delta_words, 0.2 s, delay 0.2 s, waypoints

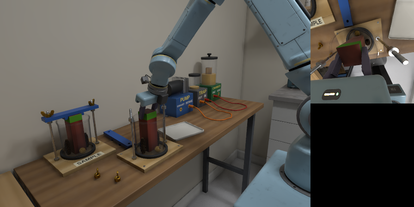R -23 246 737, -24 94 26, 72 -1 70, 46. Base. Camera 406, -1 28 96, 100 4 0

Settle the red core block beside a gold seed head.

R left 1 up 1 away 1 tipaway 0 close 8 B500500500
